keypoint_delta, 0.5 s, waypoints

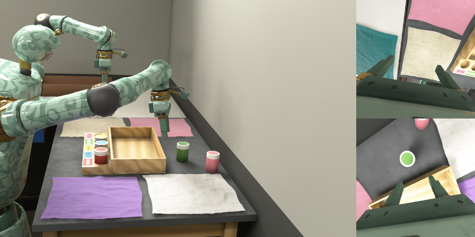R -14 476 1383, 17 99 -1, -6 0 -100, 66. L -295 415 1781, 0 100 0, 19 0 -98, 110. Base. Camera 585, 2 29 96, 100 -6 0

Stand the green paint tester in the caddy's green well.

R565532507497502499495501500 L500500500 B500500500
